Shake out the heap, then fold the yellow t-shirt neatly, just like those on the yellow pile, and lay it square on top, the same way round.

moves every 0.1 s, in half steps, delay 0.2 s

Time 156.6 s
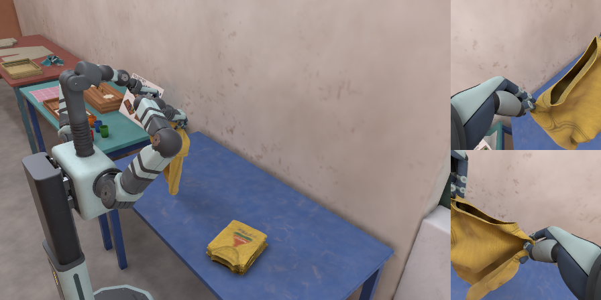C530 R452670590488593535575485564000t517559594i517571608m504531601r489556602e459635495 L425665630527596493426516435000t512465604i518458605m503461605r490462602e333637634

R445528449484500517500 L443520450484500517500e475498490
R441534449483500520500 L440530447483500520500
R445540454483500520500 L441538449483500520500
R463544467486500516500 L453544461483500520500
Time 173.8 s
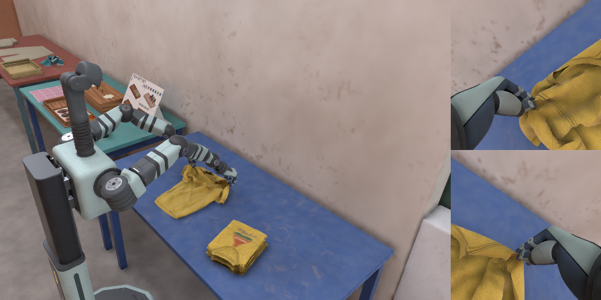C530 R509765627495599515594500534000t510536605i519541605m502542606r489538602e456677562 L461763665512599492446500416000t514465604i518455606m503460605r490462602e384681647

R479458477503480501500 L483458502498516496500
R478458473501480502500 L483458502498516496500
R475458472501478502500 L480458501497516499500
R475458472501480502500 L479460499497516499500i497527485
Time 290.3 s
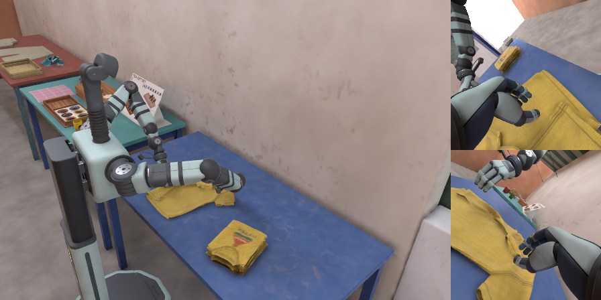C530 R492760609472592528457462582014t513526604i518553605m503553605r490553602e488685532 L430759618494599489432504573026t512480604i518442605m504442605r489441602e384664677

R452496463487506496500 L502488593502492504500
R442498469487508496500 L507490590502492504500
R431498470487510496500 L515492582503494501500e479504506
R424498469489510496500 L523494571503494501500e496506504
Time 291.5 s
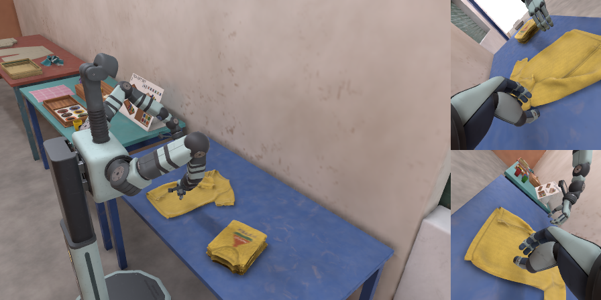C530 R450759589486599505472491596014t513526604i518553605m503553605r490553602e478654528 L449755666492599491421500562026t512480604i518442605m504442605r489441602e376666681

R441504521496508500500 L569500544502492499500
R440506528496508500500 L566502534501494497500
R443508533497508499500 L562506520501494497500
R448508535497506499500 L559508511
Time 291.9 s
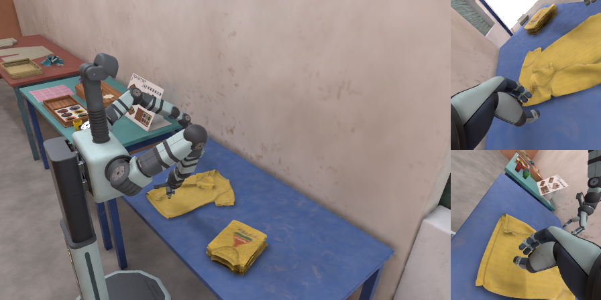C530 R438759592487599500478497597014t513526604i518553605m503553605r490553602e476653539 L465756677493599490418500558026t512480604i518442605m504442605r489441602e388672678

R456508533497504499500 L555510503500496500500
R463506530498504501500 L548510498500496500500
R471506523500504500500 L536508495
R479504520500504500500 L529504495502498499500
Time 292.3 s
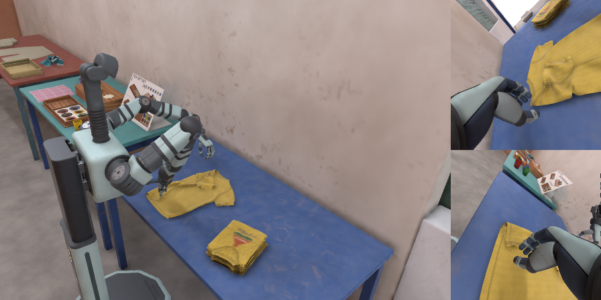C530 R427761599488599498482499598014t513526604i518553605m503553605r490553602e470653556 L478758679493599489417500555026t512480604i518442605m504442605r489441602e399681673

R484502513 L518502495
R490500507 L510500497
L504498498
hold
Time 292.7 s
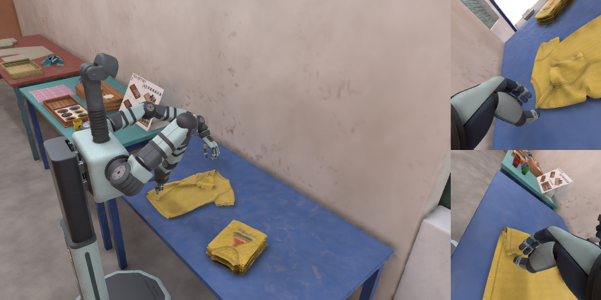C530 R423762603488599498484500599014t513526604i518553605m503553605r490553602e465653564 L483759679493599490416500554026t512480604i518442605m504442605r489441602e405687669

hold
R499500498
hold
L498498496
L497498495
hold
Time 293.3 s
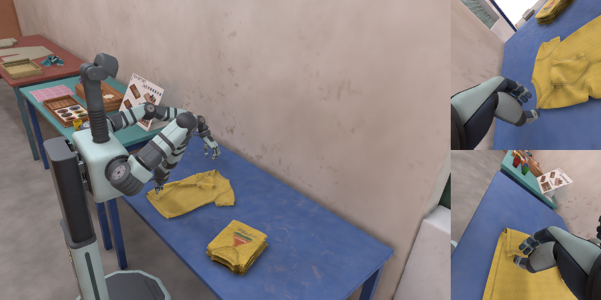C530 R423762604488599498484500599014t513526604i518553605m503553605r490553602e465653565 L484759679494599490416500554026t512480604i518442605m504442605r489441602e406688668

hold
hold
R497502499499502498500t500495500i500504500m500504500r500505500 L498502496502498499500t500501500i500498500m500498500r500498500
R496506502501506497500t500493500i500506500m500506500r500507500 L501506493502496499500
R496510504501512497500 L501512488501492497500
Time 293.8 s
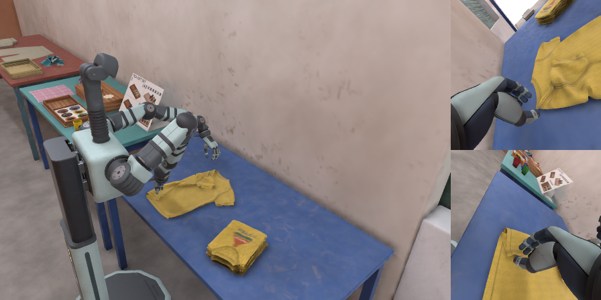C530 R423762604488599498484500599014t513526604i518553605m503553605r490553602e465653565 L484759679494599490416500554026t512480604i518442605m504442605r489441602e406688668

R496514506501518497500 L504518485503490496500
R496518509502520495500 L505520484504488496500
R494520510502520495500 L506522481504488496500
R494520510502520495500e475518539 L506522481504488496500
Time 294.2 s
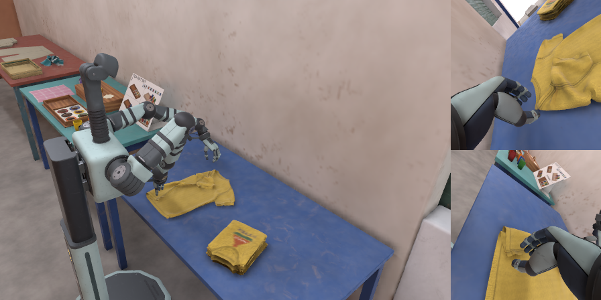C530 R423765605489599499492500600026t513520604i518559605m503559605r490559602e462655569 L485762677496600491413501550028t512481604i518440605m504440605r489439602e405687669

R495520507502522495500e480524535 L507522483504488496500
R495518507502520495500e477526534 L507522483504490496500
R495516507502518495500e476524532 L505522484503490496500
R495510507503514496500e481520525 L503514487503492496500
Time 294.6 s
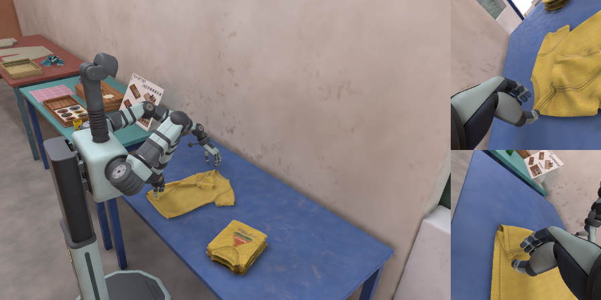C530 R422769608494600502508499600027t513519604i518559605m503559605r490560602e456658578 L487767674499600494409502542029t512481604i518440605m504440605r489439602e405687670

R496506504502510499500e489516514 L500508491
L502502495502498499500
L500500496
R498500496
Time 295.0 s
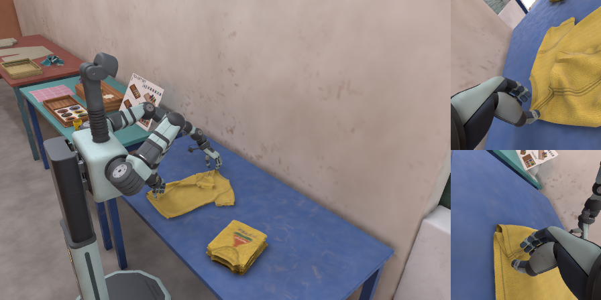C530 R421772610496600504518497598027t513519604i518559605m503559605r490560602e451662584 L488771672502600496407503537029t512481604i518440605m504440605r489439602e405688670

hold
hold
R499504498e512508496 L499502498
R499508498e521522496 L499508498
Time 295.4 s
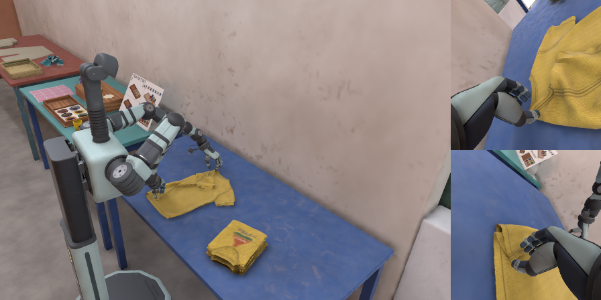C530 R421772610496600504519497598027t513519604i518559605m503559605r490560602e451663584 L488771672502600496407503536029t512481604i518440605m504440605r489439602e405688669

R499514498e525528496 L501514497
R499518498e525532496 L501518497
R499520498e523536497 L500520496
R497518499e524534495 L499518498
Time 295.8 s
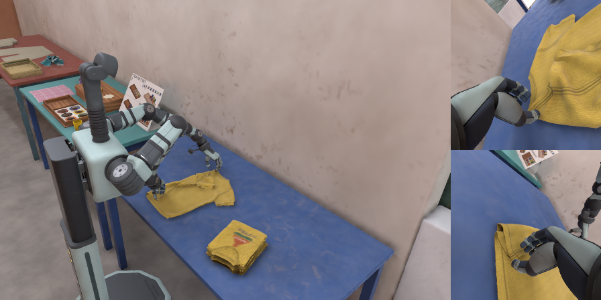C530 R421774610496600504519497598027t513519604i518559605m503559605r490560602e454666584 L488773672502600496407503536029t512481604i518440605m504440605r489439602e405690669

R497514499e523532493 L498516496
R497510499e521526492 L498512496
Re514514493
hold
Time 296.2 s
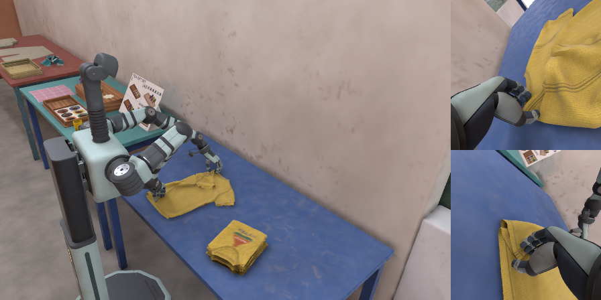C530 R421778610496600504519497598027t513519604i518559605m503559605r490560602e458673583 L488778672502600496407503536028t512481604i518440605m504440605r489439602e406694668

hold
hold
hold
hold
hold
